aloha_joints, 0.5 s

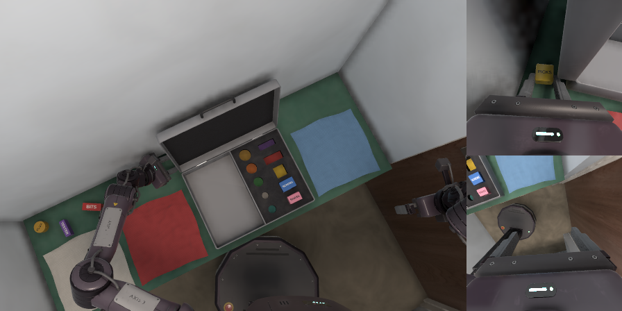R joints -6 132 18 120 -73 40 121, 388 -327 1134, 0 0 -100, 26 -97 0, 110. L joints 78 71 -121 76 -7 36 60, 539 384 829, 44 -60 -67, -81 -59 0, 37. Torso joints 749. Base. Camera 335 175 2110, 18 0 -98, 2 -100 0
[1.360, 1.236, -2.107, 1.323, -0.131, 0.635, 1.052, 0.34, -0.106, 2.306, 0.321, 2.101, -1.273, 0.698, 2.113, 1.00, 0.749, 0.000, 0.000, 0.000]

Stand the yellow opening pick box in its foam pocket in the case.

[1.395, 1.296, -2.115, 1.346, -0.174, 0.665, 1.012, 0.32, -0.105, 2.306, 0.321, 2.101, -1.273, 0.698, 2.113, 1.00, 0.749, 0.000, 0.000, 0.000]
